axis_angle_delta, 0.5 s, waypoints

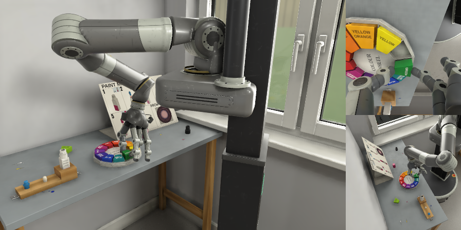R 377 -34 54, 11 33 -94, -92 39 3, 36, tips 0 -32 176, 30 94 176, 0 28 178, -30 94 176. Camera -166 835 541, 35 -88 -31, -93 -37 1

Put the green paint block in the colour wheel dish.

position: 0.0 0.0 -0.9; rotation: -0.39 -0.37 -0.84 0.1; gripper: 2.2; thumb: 0.0 1.0 -0.2; index: 0.0 0.0 0.0; middle: 0.0 -1.5 -0.4; ring: 0.0 0.0 0.0
